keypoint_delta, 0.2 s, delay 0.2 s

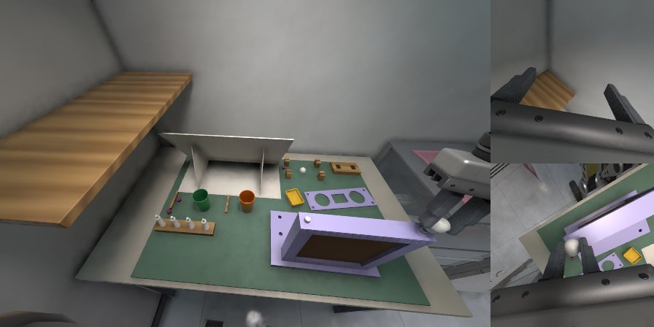R 333 272 121, -9 97 -24, -94 0 35, 23. L -169 -232 427, -44 45 77, 87 0 50, 110. Base. Head 5 46. Camera 574, 0 72 69, 100 0 0

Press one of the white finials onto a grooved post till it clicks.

R500514500478500508522500492 L500500500 B500500500
